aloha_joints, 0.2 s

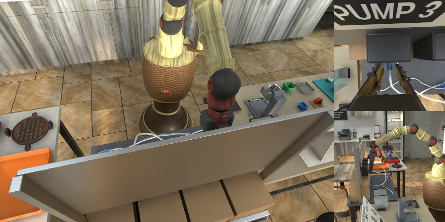R joints -16 31 14 70 1 54 -5, 752 212 248, 18 6 -98, 35 -94 1, 36. Torso joints 211. Base. Camera 1098 70 876, -62 -4 -78, -10 99 4
[-0.281, 0.533, 0.248, 1.230, 0.013, 0.934, -0.087, 0.27, 0.211, 0.000, 0.000, 0.000]

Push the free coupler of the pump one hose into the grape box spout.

[-0.279, 0.482, 0.252, 1.269, 0.010, 0.943, -0.079, 0.30, 0.211, 0.000, 0.000, 0.000]
